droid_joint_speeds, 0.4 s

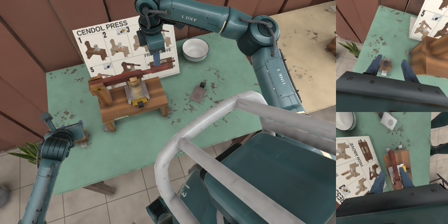R joints 108 22 -92 69 -76 102 155, 540 -124 305, 0 -2 -100, -96 29 0, 40. L joints 46 55 -47 111 47 -65 -148, 558 245 143, 66 -17 -73, -26 -97 -1, 54. Torso joints 343. Base. Camera 110 106 848, 38 -24 -89, -55 -83 0

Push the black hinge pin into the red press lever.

[0.06, 0.62, -0.05, 0.42, 0.00, 0.05, -0.20, 0.64, 0.06, -0.04, -0.03, -0.11, 0.11, -0.06, -0.13, 0.51, -0.001, 0.000, 0.000, 0.000]
